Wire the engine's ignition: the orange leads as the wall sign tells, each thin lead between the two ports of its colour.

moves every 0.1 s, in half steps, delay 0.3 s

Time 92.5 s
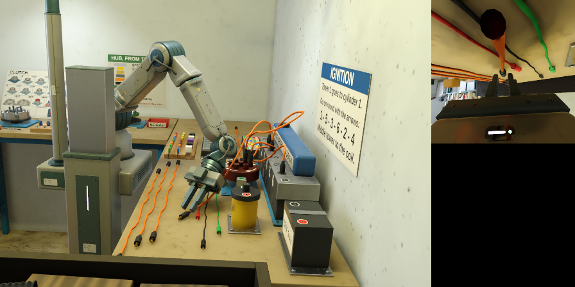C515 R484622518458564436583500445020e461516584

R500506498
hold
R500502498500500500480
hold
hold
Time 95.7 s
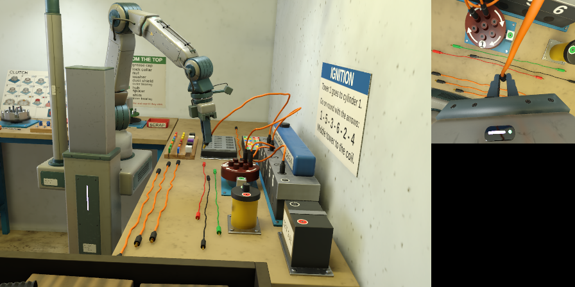C515 R501580566522597506528500404013e422485608

R572516538505520467500
R574528533503520467500
R571540528501518469500
R559546517500514476500
R546548511501512482500
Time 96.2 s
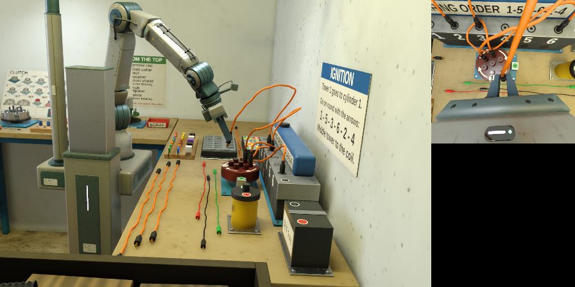C515 R519582576551586505510500400014e423485609

R533542505500508488500
R520530501499504492500
R510514500
R502506502500500498500
hold
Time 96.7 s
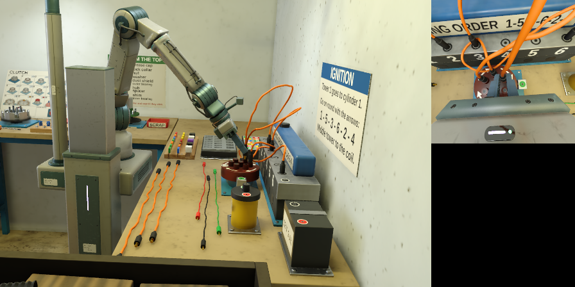C515 R531593579563577500500500400013e429490598

hold
R500498500
hold
hold
R500500500
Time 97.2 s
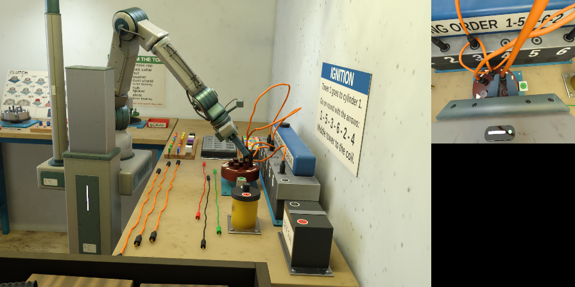C515 R531594579564577499499500400013e429491597

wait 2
R500506500
R500512500
R502512498
R500510498
R500510500
R500512500
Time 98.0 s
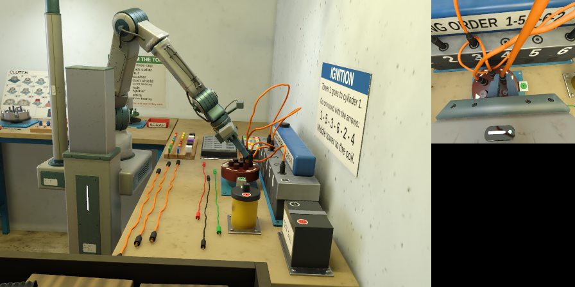C515 R531596579564577500500500400013e429492595

R500512500
R500512500
hold
hold
hold
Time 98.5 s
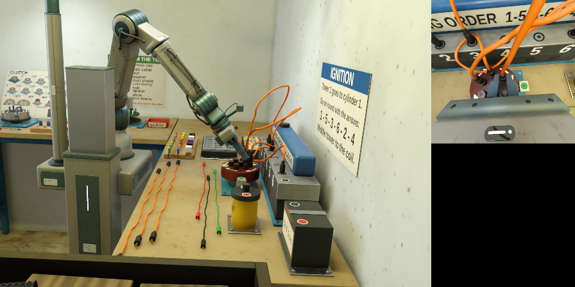C515 R531598579564577499499500400014e430493592

hold
hold
R500514500
R498522500
R500528500
R500530500
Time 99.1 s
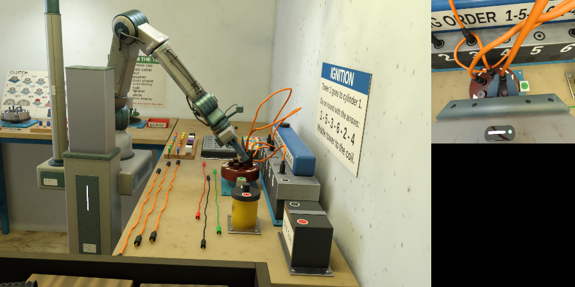C515 R531598579564577499500500400014e430494591

R500526500
hold
hold
hold
hold
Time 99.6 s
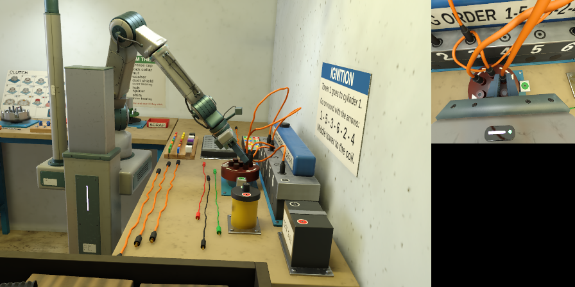C515 R531600579566575499499500400013e429495587

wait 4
Re519504505
Re519502507
Re520502509
Re522502511
Re522500515
Re525498520
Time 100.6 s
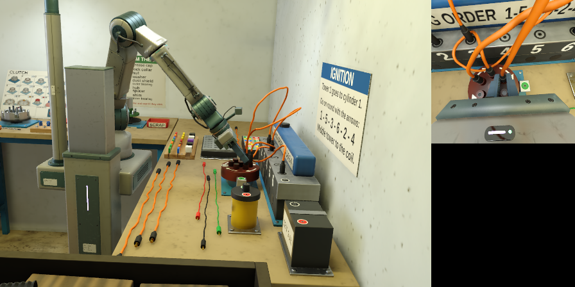C515 R531600579566575499499500400013e429495588

Re530498526
Re531498530
Re533498531
Re533500533
Re533500531
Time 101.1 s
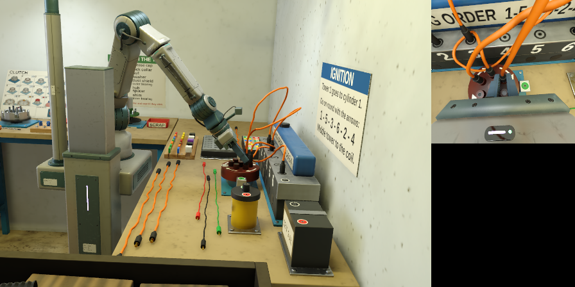C515 R531600579566575500500500400013e433493595

R500524500e533502531
R500524500501500504500e533504529
R500528500e530506522
R500532500e526510510
R500534500e522510501
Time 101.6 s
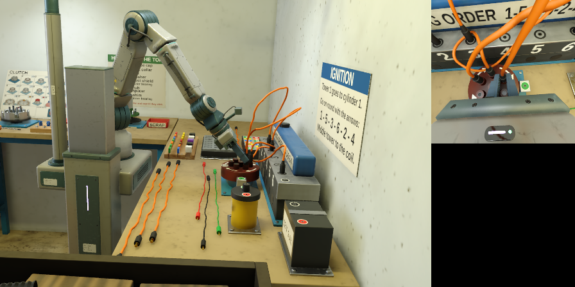C515 R531600579566575500500500400013e438491605

Re519510495
hold
hold
R500516500
R500502500
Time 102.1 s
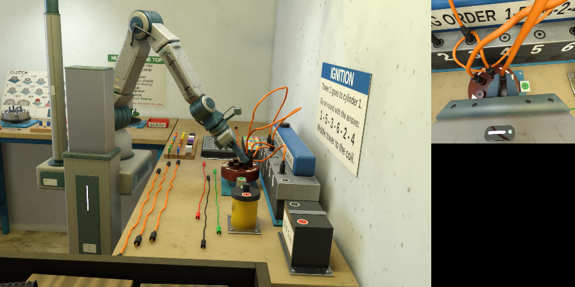C515 R531600579567575500500500400013e440491607

R500498500499502506500
hold
hold
hold
hold
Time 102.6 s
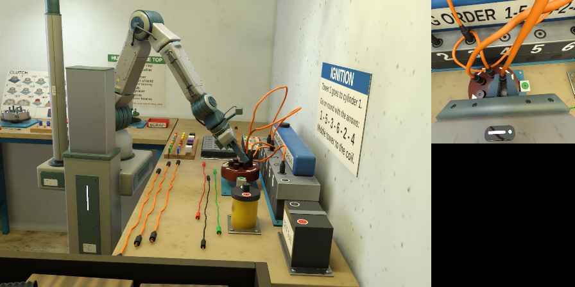C515 R531600579564577499499500400013e440491609

hold
hold
R500498500500500500510
R500498500500500500506
hold
hold
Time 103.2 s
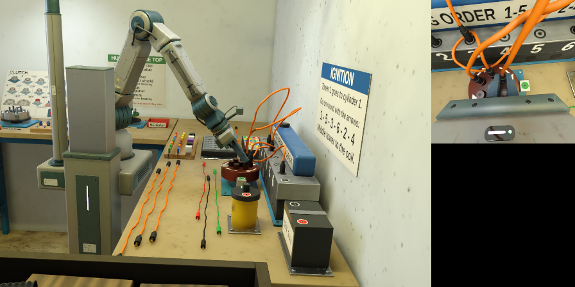C515 R531600579564577499499500400022e440491609

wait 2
R494496501
R490488501
R482480501
R476474500500498500500
R461476496501492506500
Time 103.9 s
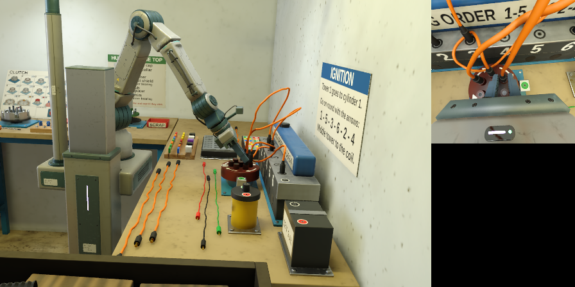C515 R531599579564577499499500400019e438490609

R446480490500486512500
R436488477499480520500
R434492467498476527500
R439500459496474529500
R445504454494472527503
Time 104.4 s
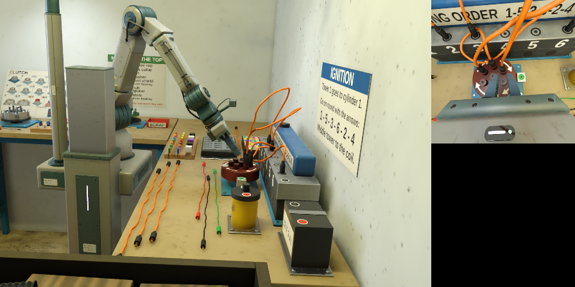C515 R520593578560580504506500400019e431487613

R450506451494472527500
R454508450492472527500
R458510450490474528500
R460510447490474526500
R462510447487472524500
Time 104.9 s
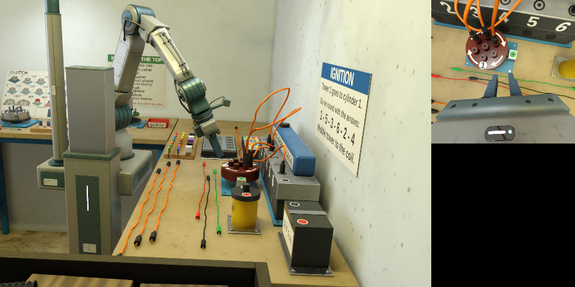C515 R506593567538592511528500404022e433488611

R464512447485472524500
R466512447485472524500
R466514447485474522500
R465514445483474523500
R465512445481472521500
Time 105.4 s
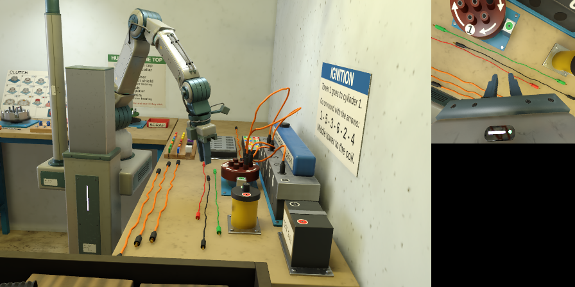C515 R495596552510599506554500416022e441492606

R468512446481472519500
R466514447481474519500
R468514446479474519500
R470512446476472518500
R468512446476472516500
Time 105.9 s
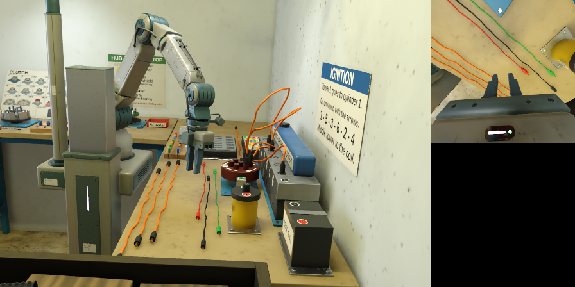C515 R486600537491599491573500432022e446496603

R468514446478474513500
R470514448475472512500
R470514448475472512500
R470516450473472512500
R472518448473474510500
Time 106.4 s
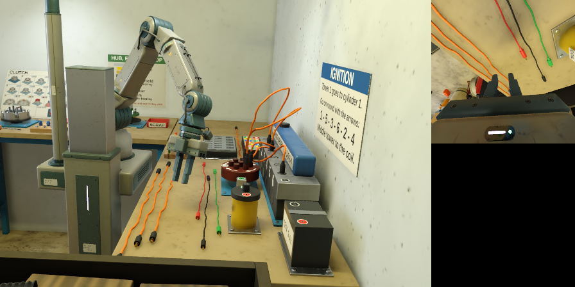C515 R477603522482593467588500453022e450498603

R474518449473474508500
R476520451473474506500
R479522455474474504500
R484522460476476504500
R487520468478478503500
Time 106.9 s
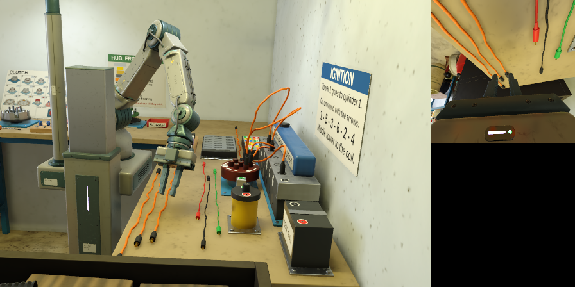C515 R470607510485582444597500474022e456501605

R492518473480482501500
R497514480486486500500
R498510486490490500500
R499506494
hold
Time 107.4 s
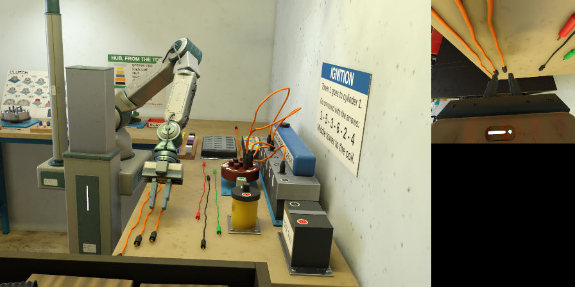C515 R466613499497567426600500496022e478520611

hold
hold
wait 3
R500506486
R499514470
R499524456
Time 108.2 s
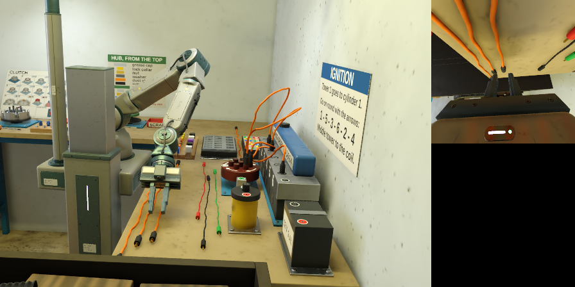C515 R466615498500564424600500500022e481524612

R500528449
R501526453
R500520462498502500500
R500518476
R500520484500500500500
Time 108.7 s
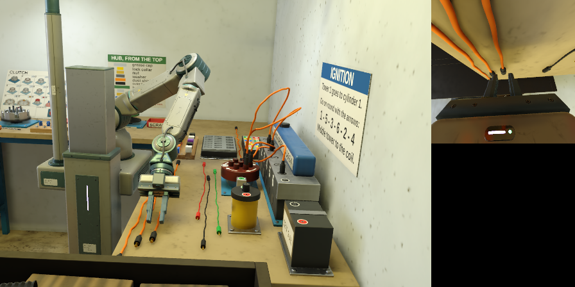C515 R466620488500565424600500499022e481530601

R500516488
R499514492
hold
hold
R500504500
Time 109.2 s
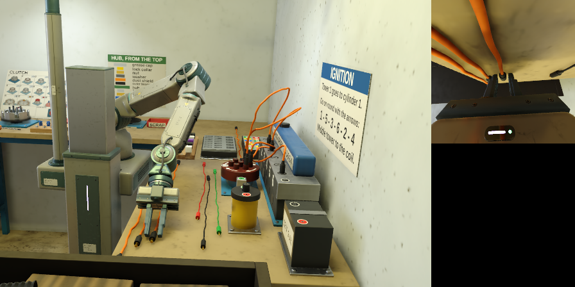C515 R466625483499564423600500499022e482535597

R500502500500500502477
hold
R500502500
hold
hold
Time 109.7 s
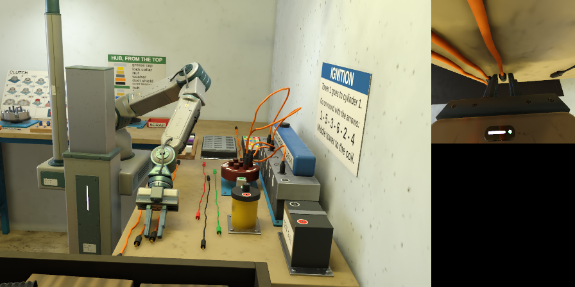C515 R466625483499564423600500499014e483535597

hold
R498484502506504501500
R497464505512508500500
R496442511520514497500
R495430519524518496500
R499420522526520496500
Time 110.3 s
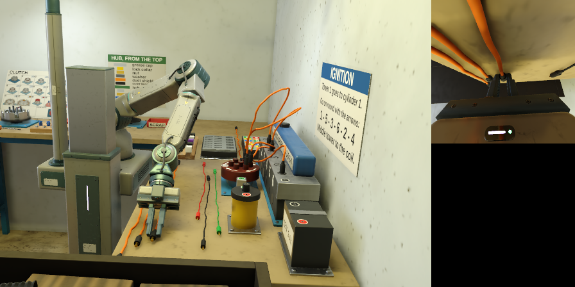C515 R466621483497567426600501496014e477527595

R502424526528520496500
R506434529532522495500
R511444531531522493500
R517450530531522491500
R521454529529522490500
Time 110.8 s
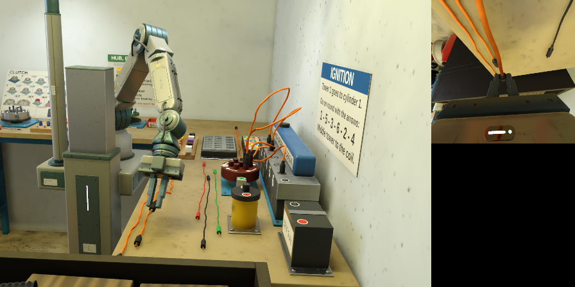C515 R466604488488581443598500479014e447504587

R524460527528522488500
R530464524528522488500
R536468523528522488500e512516484
R539470520528524486500e518518485
R545470519526522484500e517520481
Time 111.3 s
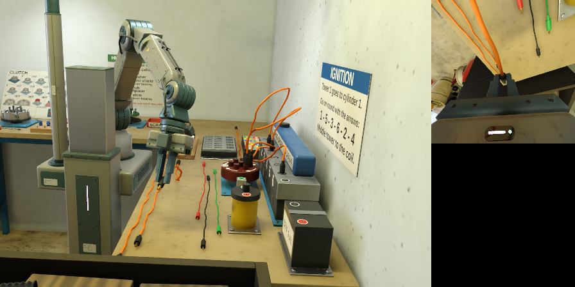C515 R472590496487595472591500458014e436501583

R547474517526522484500e519524479
R551478517526522484500
R557480516524522482500
R557482514523522480500e515528476
R558484511523522478500e519530479
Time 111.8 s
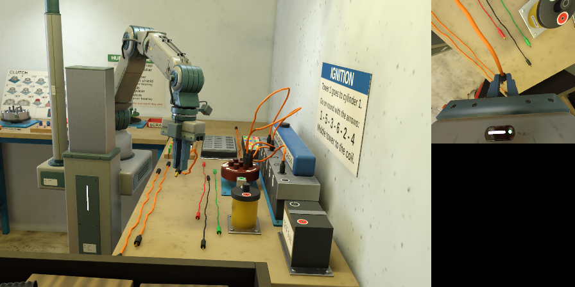C515 R484583501498600498580500440014e441507578

R562490511521522479500e515530478
R564492511519522479500
R564494511519524477500e511526482
R564496511518524475500e512520488
R566502510518522475500
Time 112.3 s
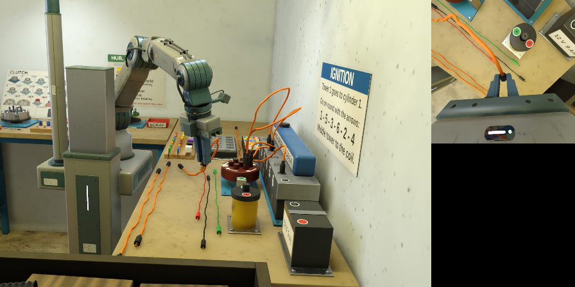C515 R498579504516598515568500426014e444513573

R564506509516522473500
R560514509514522474500
R556516508513520476500
R546520507511516480500e504504499
R533522505509514482500e509502505
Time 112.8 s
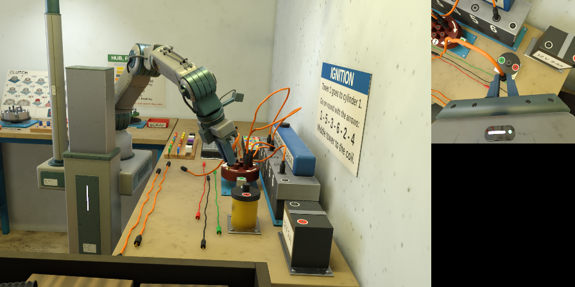C515 R517580507544587524549500413014e446518568

R523522507506512487500
R515518506502508490500
R506510501501504494500
hold
hold
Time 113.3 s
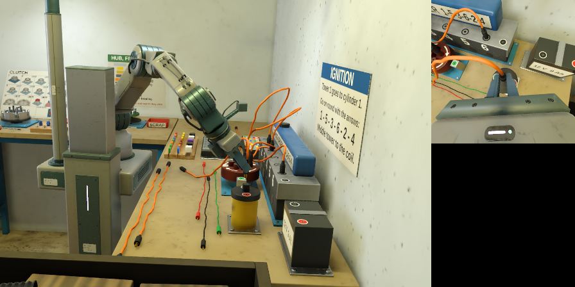C515 R526586509559577524538500408014e447519569

hold
hold
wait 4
R500506500
R500512500
R500516500
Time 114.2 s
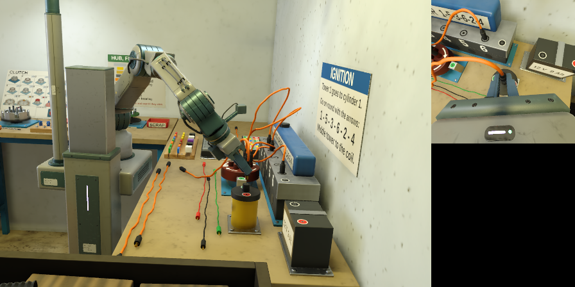C515 R526586509560577524538500407014e447519569

R498512500
R498512500
R500510500
R500512500
R500512502
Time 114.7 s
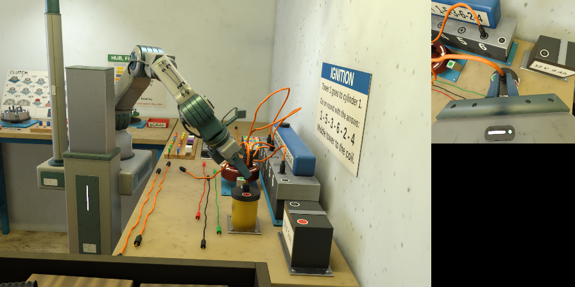C515 R526589509560577524538500407014e447520568

hold
R500508500
hold
hold
R500514500
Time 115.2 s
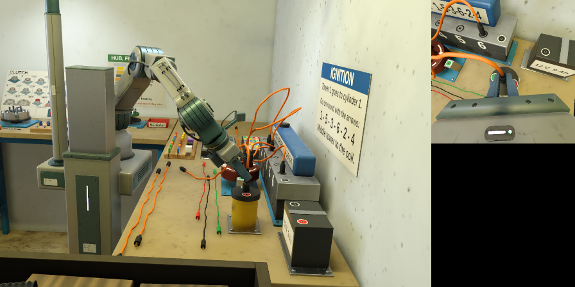C515 R526591509560576524537499407014e447520568

R500522500
R500528500
R500532500
R500528502
hold
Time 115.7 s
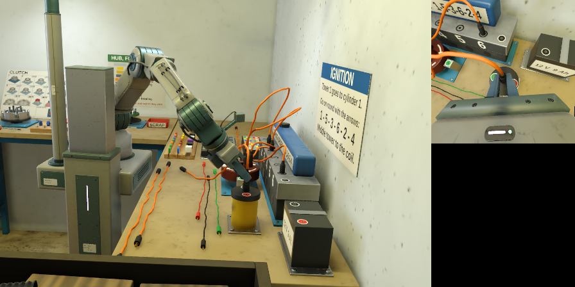C515 R526592509561576524538499407014e447521567

hold
R500512502
R500500502
R500496502
hold
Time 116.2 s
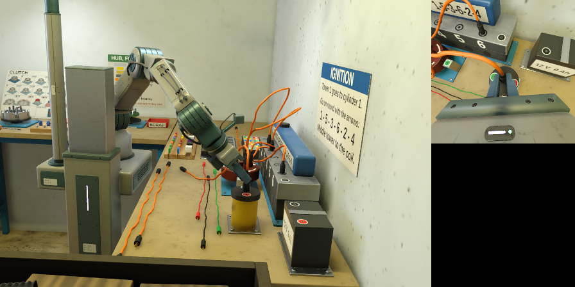C515 R526593509561576524537499407014e447521567

hold
hold
hold
R500496502500500500510
R500496500500500500506
hold
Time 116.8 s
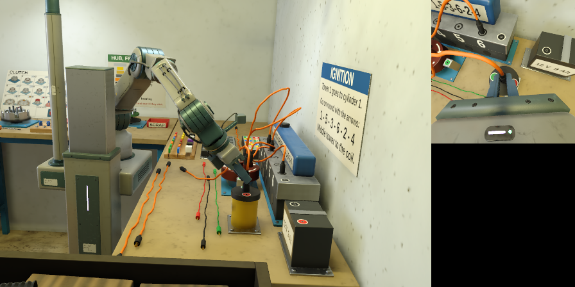C515 R526593509559577524537500407014e448520568

hold
R498502500
hold
hold
hold
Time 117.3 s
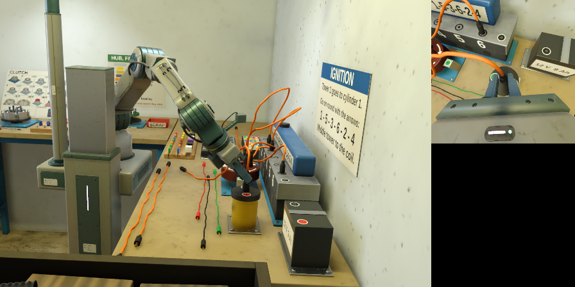C515 R526592509559577524537500407020e448520568

R496494499
R491488497
R485480494
R476474491e495490505
R462476492499506506500
R451480497496512513500
R446488516493518521500
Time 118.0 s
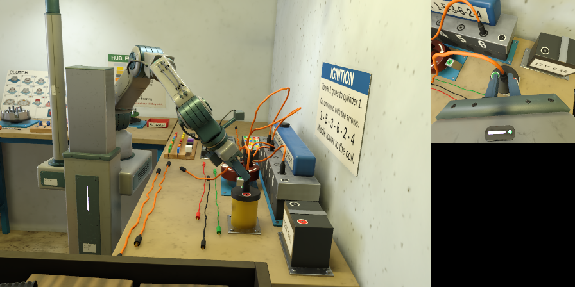C515 R524589508559577524537500407020e446519568

R446496532492522526500
R453502548492524527500
R460508557494526529500
R467512564497526531500
R472514567497526531500
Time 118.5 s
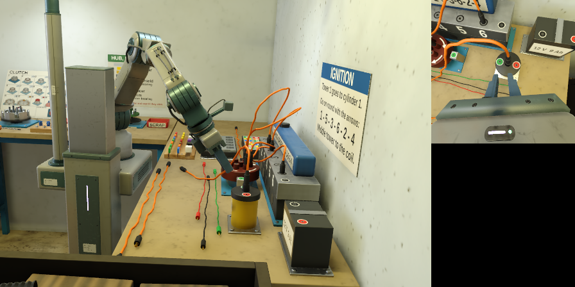C515 R510586511549586511523500403020e444505582

R474516569499524531500
R476518572501524530500
R479520574502526530500
R481520576502526530500
R481520576505526532500
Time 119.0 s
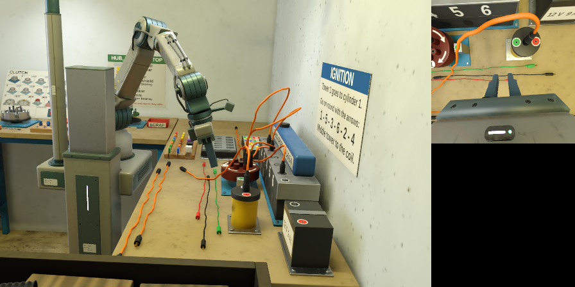C515 R502589529525597500500500400020e446497601

R481520578505524532500
R481520578506524529500
R482520580508526529500
R483520577510526529500
R483520577512526528500
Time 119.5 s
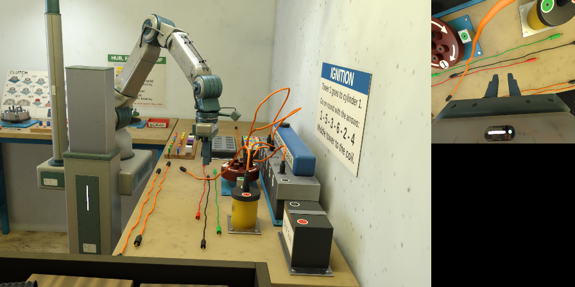C515 R497594550497600500477500403020e451496613

R483520577512526527500
R483520577514524526500
R483520577516524526500
R485520575516526526500
R485522573516526524500
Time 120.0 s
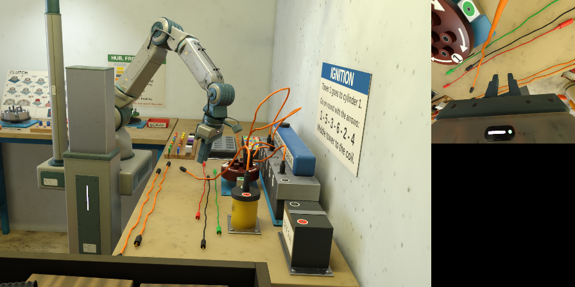C515 R493599568476596511456500410020e456498619

R484522571518526524500
R482524571521526521500
R484524567521524521500
R485524561521524519500
R486526555521524517500
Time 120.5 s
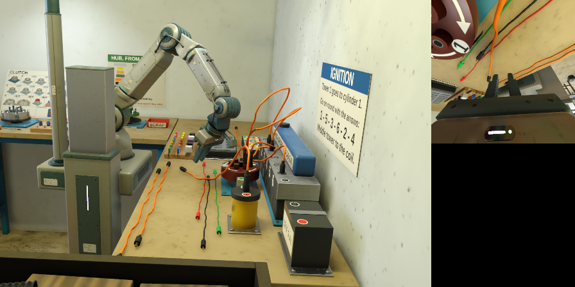C515 R488606590459584535434499425020e465504622

R486524545518520515500
R489520532514516512500
R491516522511512508500
R492514513509508505500
R497508507
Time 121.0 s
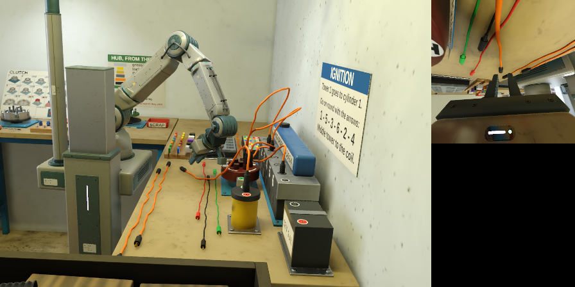C515 R484612604456570556421500438020e470509620

hold
R500500500500502500500
hold
hold
hold
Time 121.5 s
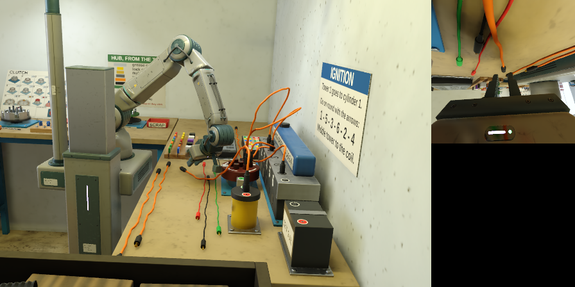C515 R483615607457564563418500443020e472512618

hold
hold
R492506511
R483516525500502500500
R473524538500504500500
R468528545500506500500
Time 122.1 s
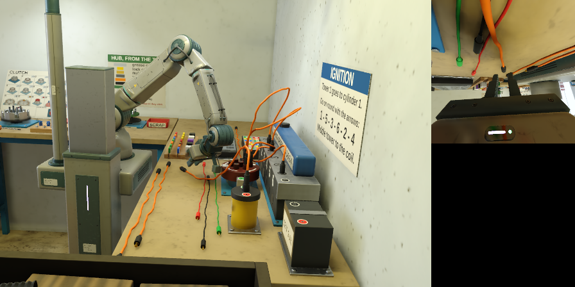C515 R482615608457564564417500444020e472511618

R472526543
R478520532500502500500
R485518522
R488518516
R493516509
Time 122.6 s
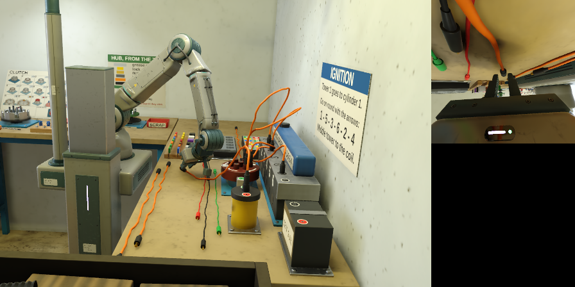C515 R475622618459564565415500447020e472511622

R497512505
hold
hold
R500502502500500500480
hold
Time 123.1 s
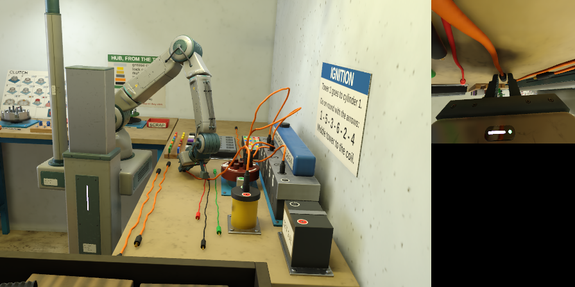C515 R474625620459564565415500447020e473512622

hold
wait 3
R502484500495498497500
R506464497489492492500
R509448493484486488500
R516442485480482485500
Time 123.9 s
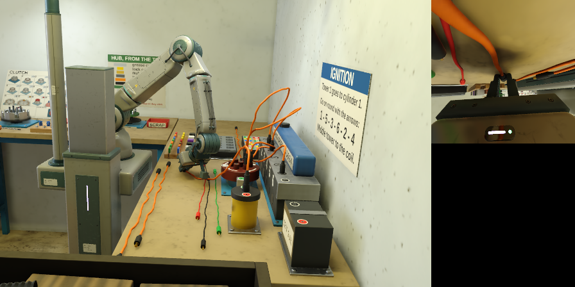C515 R474625620459564565415499447014e472511623

R525444478475482482500
R527448476475480480500
R528454473477478479500
R530456471477478479500
R532460471476480477500
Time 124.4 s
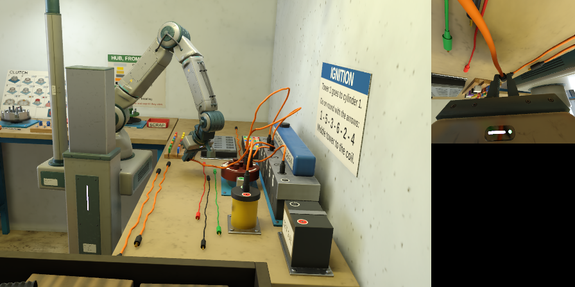C515 R478611617462580546423500436014e456497631

R534462471478480475500
R534464471480480475500
R534464471480480475500
R534464471482478472500
R534464471482478472500
